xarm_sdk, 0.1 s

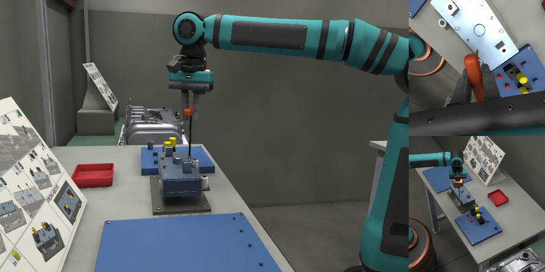R 549 -111 1089, 0 0 -100, 98 -21 0, 17. Camera 450 753 1241, 7 -97 -23, -100 -8 3
arm.set_servo_cartesian([548.6, -111.1, 1089.0, -179.9, -0.2, 78.0])
arm.set_gripper_position(134)

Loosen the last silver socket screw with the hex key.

arm.set_servo_cartesian([548.7, -111.0, 1089.0, -179.8, -0.2, 111.5])
arm.set_gripper_position(0)
